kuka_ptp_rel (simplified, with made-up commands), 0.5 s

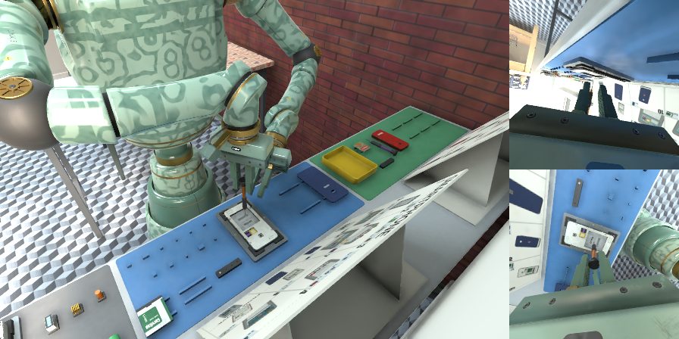R joints 79 12 -90 93 108 -107 -6, 424 1 134, 0 -1 -100, -85 -53 0, 17. L joints 24 46 -65 112 37 -18 8, 388 59 50, 46 -76 -46, 86 51 1, 16. Torso joints 370. Base. Camera 793 -236 542, -62 45 -64, 59 80 -1

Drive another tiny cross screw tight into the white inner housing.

R: PTP_REL {A1 -0.68, A2 -4.44, A3 -1.55, A4 -0.73, A5 -1.18, A6 0.70, A7 3.70}
R: GRIP(0.0)
